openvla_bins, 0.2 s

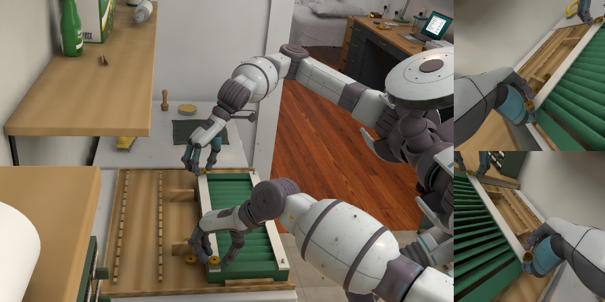R -78 52 1437, -11 88 46, -78 21 -59, 29, tips 22 34 153, 34 83 154, 8 83 154. L -24 252 1081, -10 86 49, 94 24 -22, 28, tips 22 -34 153, 34 -82 155, 9 -84 155. Base. Camera 825, 7 -87 -48

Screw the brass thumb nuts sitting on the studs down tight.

128 128 127 132 84 104 63 128 128 128 128 128 128 128 128 128 128 128 129 131 85 106 63 128 128 128 128 127 128 128 128 128 128 128 128
